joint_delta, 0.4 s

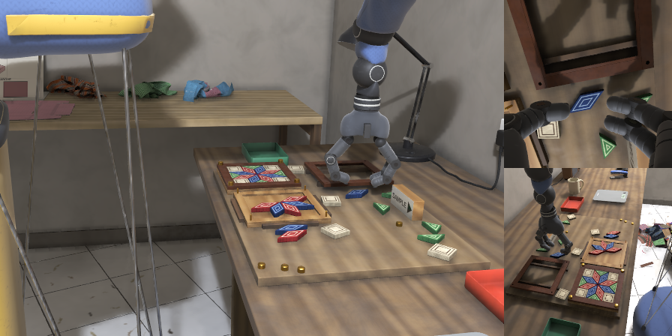R joints 88 2 -130 87 -50 0 -161, 694 92 52, -1 -1 -100, 92 -40 0, 48, tips 0 -36 159, 15 35 160, -15 34 160. Torso joints 880. Camera 3 -1044 497, 33 89 -30, 94 -34 3

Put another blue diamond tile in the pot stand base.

R482495490481514493486500t500500500i500500500m500500500
